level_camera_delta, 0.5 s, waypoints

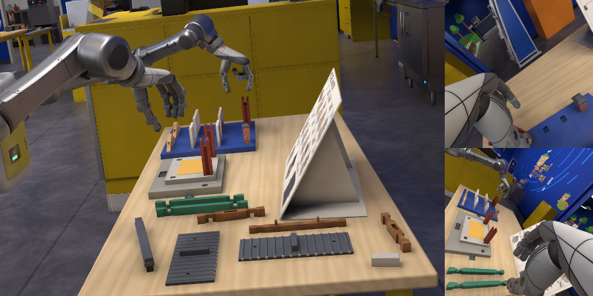R -161 296 1324, 15 96 23, 53 -28 80, 40, tips 14 23 134, 25 79 135, 6 79 136, -11 80 131. L 12 380 2041, -1 100 0, -100 -1 3, 32, tips 13 -17 134, 16 -84 135, 7 -47 80, -11 -43 71. Base. Camera 536, -3 27 96, 99 11 0

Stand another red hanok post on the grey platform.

R500500500500500500499t500500501i500500500m500501500r500500500 L519519559500500498501t500501500i499500501m500500500r500500500 B499500500
